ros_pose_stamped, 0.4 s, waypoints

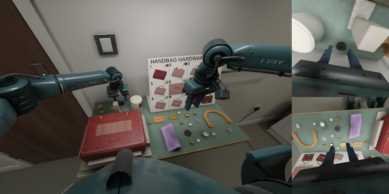R 353 -249 173, -1 0 -100, -19 98 0, 35. L 581 59 34, 20 0 -98, -1 100 0, 48. Base. Head -10 43. Camera 111 -15 482, 72 -13 -68, -18 -98 0
right_pose: {position: {x: 0.3532, y: -0.2491, z: 0.1729}, orientation: {x: 0.093, y: -0.996, z: 0.001, w: 0.004}}
right_gripper: {position: 0.0353}
left_pose: {position: {x: 0.5814, y: 0.0588, z: 0.0338}, orientation: {x: -0.005, y: 0.995, z: 0.000, w: 0.102}}
left_gripper: {position: 0.0483}
base: {forward: 0.0000, left: 0.0000, turn_left: 0.000}
head: {pan: -0.176, tilt: 0.751}

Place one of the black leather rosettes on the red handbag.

right_pose: {position: {x: 0.3534, y: -0.2492, z: 0.1730}, orientation: {x: 0.093, y: -0.996, z: 0.001, w: 0.004}}
left_pose: {position: {x: 0.5863, y: 0.0603, z: 0.0123}, orientation: {x: -0.004, y: 0.995, z: -0.002, w: 0.104}}
base: {forward: -0.0001, left: -0.0001, turn_left: 0.000}
